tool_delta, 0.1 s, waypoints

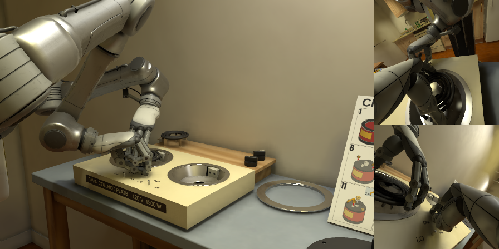R -113 336 911, 52 85 10, 83 -53 15, 0, tips 18 42 129, 26 54 136, 6 47 133, -10 43 70. L -156 338 1039, -16 99 -6, 4 7 100, 104, tips 8 15 130, 26 -118 132, 7 -121 132, -10 -119 129. Base. Camera 412, 0 23 97, 100 2 0

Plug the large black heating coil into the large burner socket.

R500499502501500500506t498489503i500502500m501506503r500500501 L500502500499500499500t493475502i494522505m502518502r502519504 B500500500
